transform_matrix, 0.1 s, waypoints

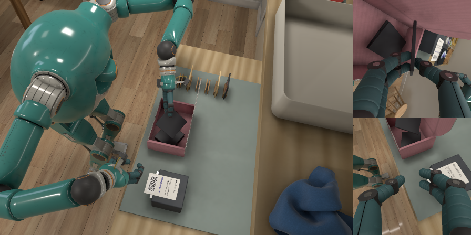R 374 -349 986, 23 64 -73, 94 -34 0, 24, tips 0 -21 145, 12 20 147, -12 20 147. L 440 -93 950, 26 -68 -69, 25 -64 73, 1, tips 0 10 145, 12 -8 146, -12 -9 147. Base. Camera 538 -650 1828, -7 53 -85, 97 23 7
right matrix: 0.247 0.941 0.232 0.374 0.690 -0.339 0.639 -0.349 0.680 0.002 -0.733 0.986; gripper: 0.024; thumb: 0.000 -0.021 0.145; index: 0.012 0.020 0.147; middle: -0.012 0.020 0.147
left matrix: 0.933 0.250 0.260 0.440 0.361 -0.640 -0.679 -0.093 -0.003 0.727 -0.687 0.950; gripper: 0.001; thumb: 0.000 0.010 0.145; index: 0.012 -0.008 0.146; middle: -0.012 -0.009 0.147
base: 0.000 0.000 0.000

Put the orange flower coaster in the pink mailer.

right matrix: 0.241 0.942 0.232 0.374 0.692 -0.334 0.640 -0.349 0.681 0.006 -0.732 0.986; thumb: 0.000 -0.022 0.146
left matrix: 0.932 0.249 0.262 0.442 0.362 -0.639 -0.679 -0.099 -0.002 0.728 -0.686 0.934; gripper: 0.000; thumb: 0.000 0.001 0.140; index: 0.012 -0.001 0.144; middle: -0.012 -0.002 0.144
base: 0.000 -0.001 0.000
